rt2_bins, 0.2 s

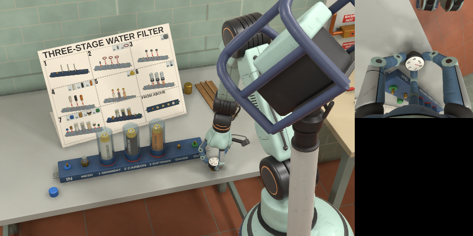R 226 -251 32, 6 11 -99, 49 86 12, 40, tips 0 -26 147, 25 14 146, -24 14 147. Base. Camera -3 930 1266, 22 -72 -65, -95 -30 1

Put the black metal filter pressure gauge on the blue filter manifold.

0 128 128 129 128 128 128 213 128 131 126 123 125 125 133 125 126 128 128 128
